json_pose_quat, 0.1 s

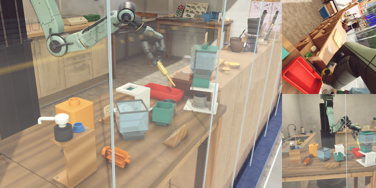R 608 172 166, 41 -9 -91, 23 97 0, 9, tips 20 37 148, 22 75 150, 8 54 76, -13 51 67. Camera 1003 -984 490, -35 86 -37, 92 38 1
{"arm": {"position": [0.608, 0.172, 0.166], "rotation": [0.213, 0.111, 0.970, -0.022], "gripper": 0.009, "thumb": [0.020, 0.037, 0.148], "index": [0.022, 0.075, 0.150], "middle": [0.008, 0.054, 0.076], "ring": [-0.013, 0.051, 0.067]}}

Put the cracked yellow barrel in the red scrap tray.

{"arm": {"position": [0.608, 0.173, 0.159], "rotation": [0.216, 0.107, 0.970, -0.024], "gripper": 0.000, "thumb": [0.021, 0.046, 0.146], "index": [0.023, 0.066, 0.147]}}
